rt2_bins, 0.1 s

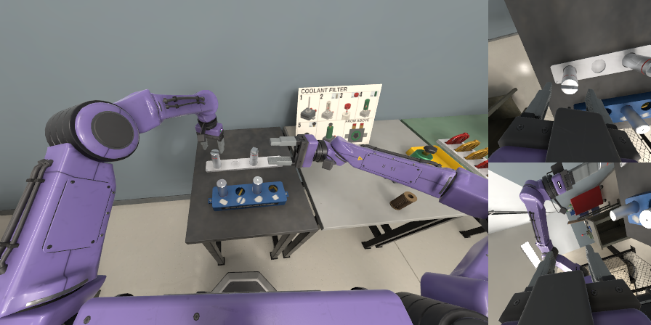R 471 -98 268, 1 100 0, -22 0 -98, 60. L 627 120 133, 0 -1 -100, -31 -95 1, 66. Camera 126 -2 637, 64 -1 -77, -2 -100 0

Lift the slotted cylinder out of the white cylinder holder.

0 128 128 128 128 128 128 91 128 127 119 128 128 128 75
